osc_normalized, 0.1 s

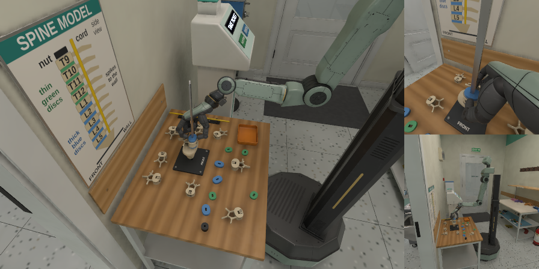R 498 383 148, -24 43 -87, 86 52 2, 21, tips 22 28 129, 23 83 130, 8 53 79, -14 50 70. Base. Camera 80 884 825, 42 -57 -71, -81 -59 -1

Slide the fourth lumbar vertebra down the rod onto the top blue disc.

[0.029, -0.053, 0.026, 0.000, 0.000, 0.000, 0.64, 0.000, 0.000, 0.000, -0.003, 0.006, 0.000, 0.000, 0.002, 0.011, 0.000, -0.001, 0.011, 0.000, 0.000, 0.000]
